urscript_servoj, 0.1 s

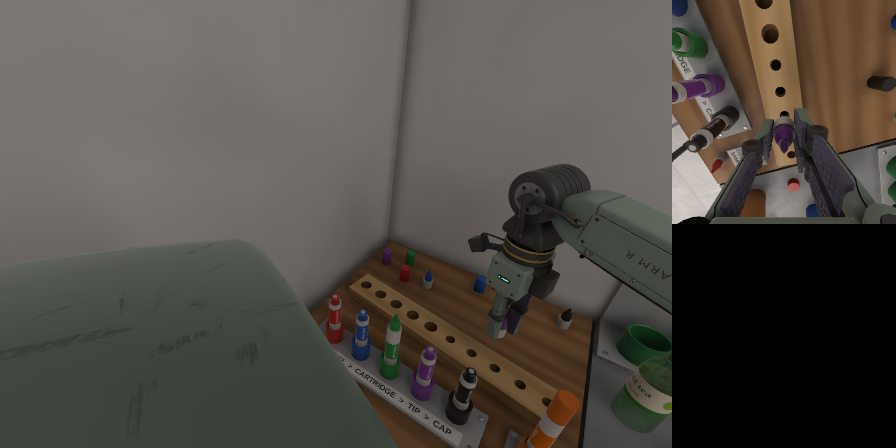R joints 17 105 -80 102 -74 97 -10, 619 286 935, 1 0 -100, 99 12 1, 22. Torso joints 612. Base. Camera 197 80 1364, 39 76 -52, 89 -46 0
servoj([0.2967, 1.8314, -1.3911, 1.7837, -1.2877, 1.6858, -0.1659])
rq_move(208)
set_torso([0.612])
set_base([0.000, 0.000, 0.0000])

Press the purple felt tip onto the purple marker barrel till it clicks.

servoj([0.2830, 1.8790, -1.3283, 1.8637, -1.2045, 1.7045, -0.0492])
rq_move(227)
set_base([0.000, 0.000, -0.0001])
